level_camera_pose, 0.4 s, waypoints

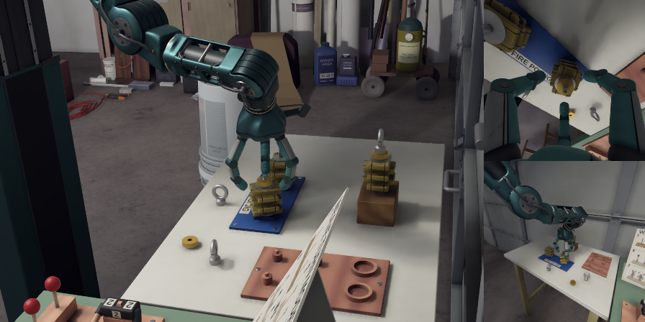R 13 557 1137, 0 100 1, -10 1 -99, 71, tips 0 -43 152, 38 22 152, -38 22 152. Base. Camera 647, -2 42 91, 100 5 0
R503639534500600501490501401071t500500500i500500500m500500500 B500500500

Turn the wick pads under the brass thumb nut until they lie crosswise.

R503649534500600500486500401071
